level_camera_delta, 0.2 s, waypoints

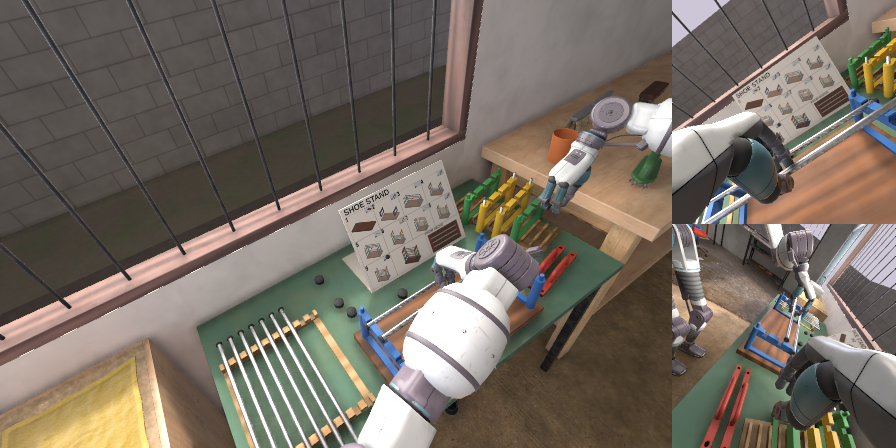R 545 705 768, 0 100 0, -90 0 -44, 19, tips 22 38 153, 34 77 155, 9 78 155. L 197 737 535, -2 100 3, 52 4 -85, 8, tips 22 -43 153, 33 -72 154, 9 -71 155. Base. Camera 918, -9 67 74, 99 13 0

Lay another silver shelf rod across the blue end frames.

R500501500500499500499t500500499i500500500m500500500 L500504499500501500492t501490497i499505498m500504498 B500499500
